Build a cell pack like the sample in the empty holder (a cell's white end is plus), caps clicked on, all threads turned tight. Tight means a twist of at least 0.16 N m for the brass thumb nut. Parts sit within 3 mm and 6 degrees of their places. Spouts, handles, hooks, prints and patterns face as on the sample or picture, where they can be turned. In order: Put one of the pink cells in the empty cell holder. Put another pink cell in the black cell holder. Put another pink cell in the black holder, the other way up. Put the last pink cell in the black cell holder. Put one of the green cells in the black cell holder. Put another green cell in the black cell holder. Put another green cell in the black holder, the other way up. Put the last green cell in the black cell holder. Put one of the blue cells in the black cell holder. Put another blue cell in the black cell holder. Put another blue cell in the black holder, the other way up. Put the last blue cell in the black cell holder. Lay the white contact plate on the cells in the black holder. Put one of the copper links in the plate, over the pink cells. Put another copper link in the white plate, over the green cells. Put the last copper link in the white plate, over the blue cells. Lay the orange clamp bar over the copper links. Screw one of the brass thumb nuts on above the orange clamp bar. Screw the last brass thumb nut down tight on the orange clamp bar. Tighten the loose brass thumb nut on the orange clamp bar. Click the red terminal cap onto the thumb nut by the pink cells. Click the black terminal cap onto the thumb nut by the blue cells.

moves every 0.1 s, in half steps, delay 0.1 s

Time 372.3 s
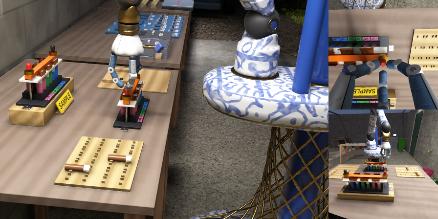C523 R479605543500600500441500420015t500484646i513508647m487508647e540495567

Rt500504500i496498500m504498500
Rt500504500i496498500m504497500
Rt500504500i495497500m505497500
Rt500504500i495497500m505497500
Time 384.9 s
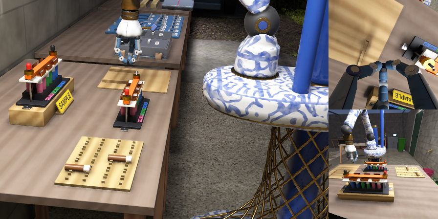C523 R476608615500600500480500402008t500489646i511506646m489506646e535495598

R533474401499510498500
R529498415499508498500
R520512442
R510516471499502498500
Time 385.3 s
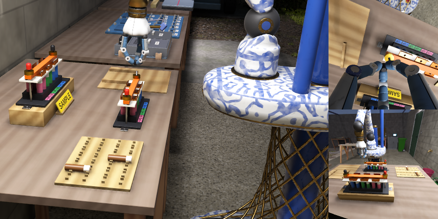C523 R483604595500600500473500404008t500489646i511506646m489506646e545489589

R504510489
hold
hold
hold
R503506503
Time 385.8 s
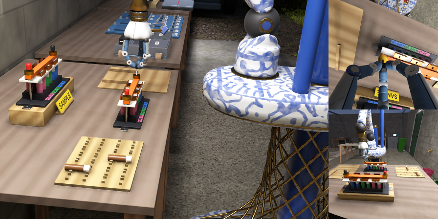C523 R484605593500600500473500404008t500489646i511506646m489506646e544489589

R504510505
R500510503
R497506500
R496504498
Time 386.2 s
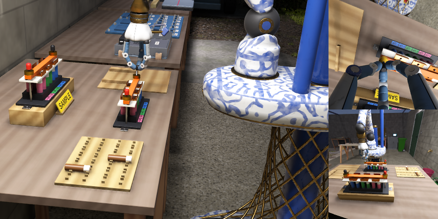C523 R484607594500600500473500404008t500489646i511506646m489506646e543490589

R496506498
R498508501
R501508502
R503506500
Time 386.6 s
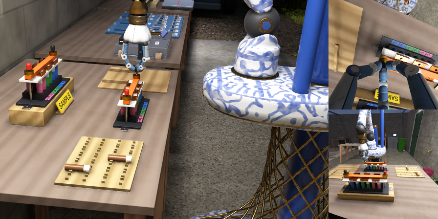C523 R483609594500600500473500404008t500489646i511506646m489506646e542490589

hold
R500500500
Rm515493491
Rt500508496i488494493m512495493
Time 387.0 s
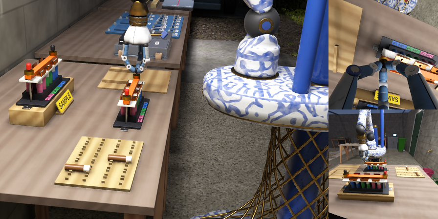C523 R484609594500600500473500404008t500489646i511506646m489506646e542490589

Rt500503499i496498498m504498498
Rt500499500i501500500m499500500
Rt500499500i501500500m499500500
Rt500498500i501501500m499501500
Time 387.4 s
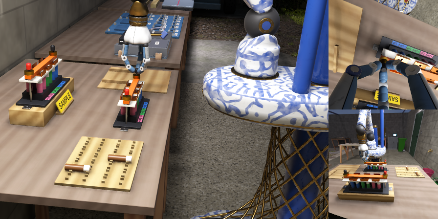C523 R484609594500600500473500404012t500487646i513507646m488507646e542490589

Rt500498500i502501500m499501500
Rt500496499i503502499m497502499
Ri502501500
Rt500497500m498501500
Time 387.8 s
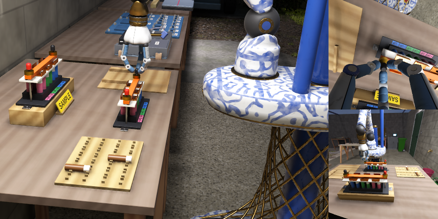C523 R484609594500600500473500404017t500484646i515508646m486508646e542490589

Rt500498501i501501501
Rm499501501
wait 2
R500492500
R500482497
R500478497
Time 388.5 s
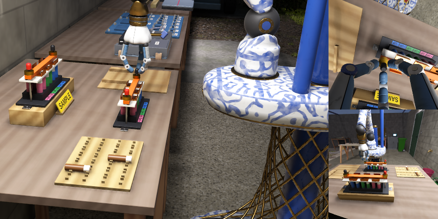C523 R484609594500600500473500404021t500482647i516509647m484510647e542490589

R499482498
R500490500
R500496500
hold
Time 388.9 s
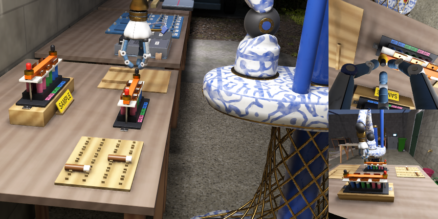C523 R484605593500600500473500404021t500482647i516509647m484510647e544489589

hold
Rt500503500i498498500m502499500
R500502500t500505500i496497500m504497500
Rt500505500i495497500
R500502500t500505500i495498500m504497500
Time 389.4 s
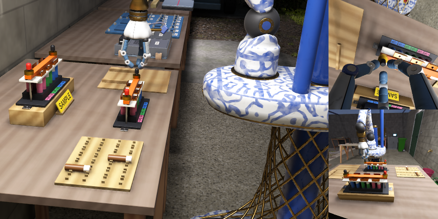C523 R484605593500600500473500404015t500485647i514508647m486508647e544489589

R500502500t500505500i495497500m504498500e499500493
R500504500t500505500i495497500m505498500
R500506500t500505500i495497500m505498500
R500510500t500505500i495497500m505497500
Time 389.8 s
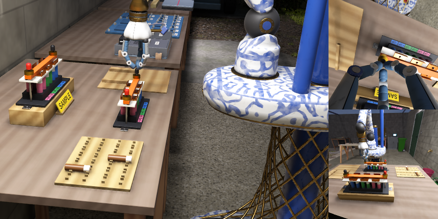C523 R483606593500600500473500404003t500491647i508505647m491505647e543489588

R500512500t500504500m505497500
R500514500t500505497i492495495m507496496
R500518500500500500500i492495494m507495494
R500522500
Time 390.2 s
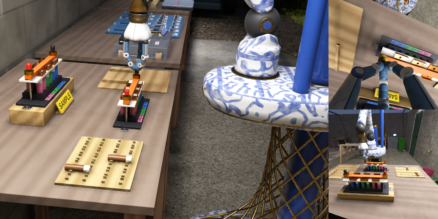C523 R484607593500600500473500404000t500493647i507504648m493505648e543490588

hold
Rm507495496
hold
hold
R499504498t500502499i495496497m504497497
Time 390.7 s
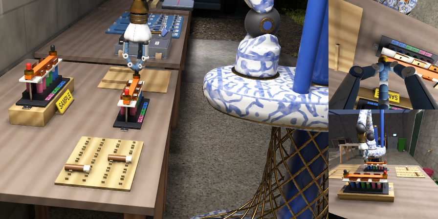C523 R484607593500600500473500404000t500494646i507505647m493505646e543490588

R499490498t500490501i505502500m494503500
R499468498t500478501i517509500m483509500
R497446500t500476501i521512501m479512501
R488434502i517510500
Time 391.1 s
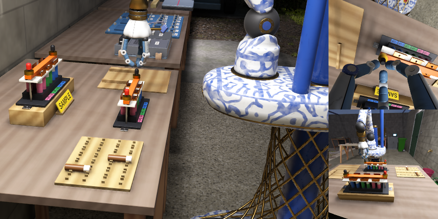C523 R483601593500600500473500404032t500474647i519511647m480512646e547488588

R478432502
R468432502i504502500
R464436503
R465446505
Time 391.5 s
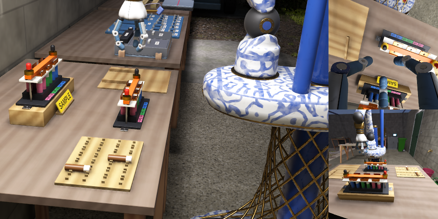C523 R477586594500600500473500404050t500467647i528516647m472517647e549487588

R474460503
R486478501
hold
hold
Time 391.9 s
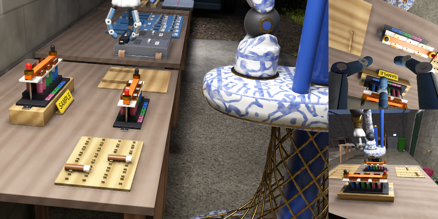C523 R474581594500600500473500404050t500467647i529516647m471517647e548487588

hold
hold
hold
hold
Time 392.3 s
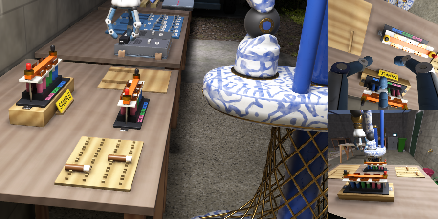C523 R474581594500600500473500404050t500467647i529516647m471517647e548487588

hold
hold
hold
hold
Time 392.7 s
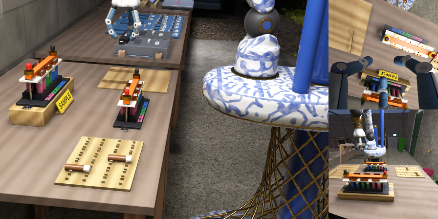C523 R474581594500600500473500404050t500467647i529516647m471517647e548487588

done
